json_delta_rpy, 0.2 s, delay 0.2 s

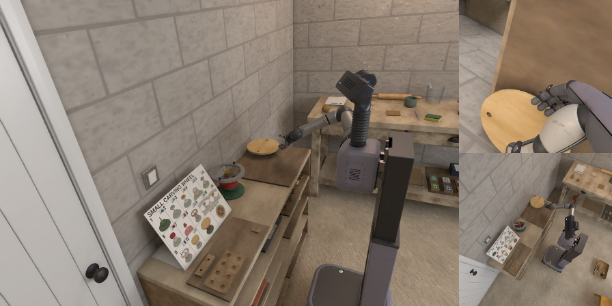R 554 -472 119, 88 -47 -7, -12 -6 -99, 59, tips 13 4 105, 18 74 105, 3 76 105, -11 76 102. Base. Camera -9 1181 976, 45 -76 -47, -88 -46 -11

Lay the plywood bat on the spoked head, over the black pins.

{"arm": {"position": {"x": 0.0, "y": 0.1, "z": -6.2}, "grip": 0.74}}
